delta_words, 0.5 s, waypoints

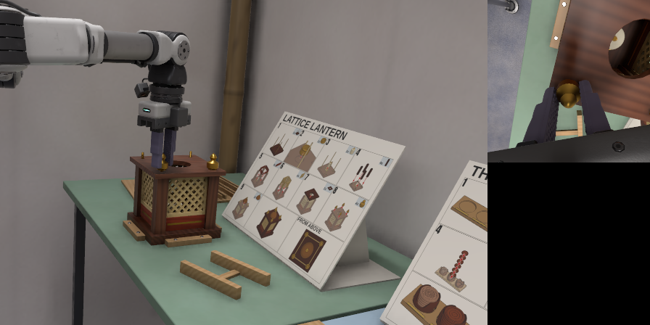R -144 246 1065, 0 100 1, 52 0 85, 25. Base. Camera 420, 2 22 98, 100 -9 0

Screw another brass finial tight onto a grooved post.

R down 2 cw 68 close 6 B500500500
